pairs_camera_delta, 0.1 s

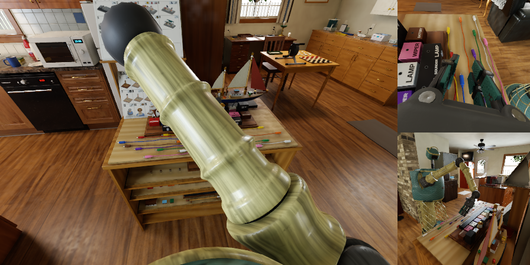R 148 -51 884, 77 52 37, -19 74 -65, 32. Base. Head -29 39. Camera 619, 0 -77 -64

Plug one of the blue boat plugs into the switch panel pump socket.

position x=-4 y=+7 z=+6 rotation rx=-2.2 ry=-0.2 rz=-6.1 grip=-14 | base forward=+0 left=+0 turn_left=+0.0
